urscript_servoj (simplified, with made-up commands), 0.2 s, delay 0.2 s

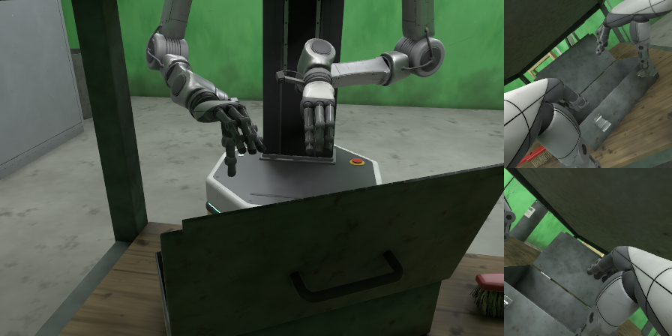R joints -5 23 -41 103 -19 -5 33, 504 -52 220, 52 42 -74, 58 47 67, 104, tips 9 -10 133, 25 111 135, 6 113 136, -11 113 132. L joints -15 17 -62 111 -60 -70 77, 351 62 192, 34 4 -94, -93 -12 -34, 104, tips 9 10 133, 25 -108 136, 6 -112 135, -11 -113 132. Torso joints 487. Camera 1163 96 506, -89 -18 -41, -19 98 -1
right: servoj([-0.0908, 0.4046, -0.7219, 1.7904, -0.3250, -0.0899, 0.5734])
right: rq_move(0)
right: set_thumb([0.009, -0.010, 0.133])
right: set_index([0.025, 0.111, 0.135])
right: set_middle([0.006, 0.113, 0.136])
right: set_ring([-0.011, 0.113, 0.132])
left: servoj([-0.2659, 0.2955, -1.0829, 1.9408, -1.0431, -1.2176, 1.3510])
left: rq_move(0)
left: set_thumb([0.009, 0.010, 0.133])
left: set_index([0.025, -0.108, 0.136])
left: set_middle([0.006, -0.112, 0.135])
left: set_ring([-0.011, -0.113, 0.132])
set_torso([0.487])

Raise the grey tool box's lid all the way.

halt
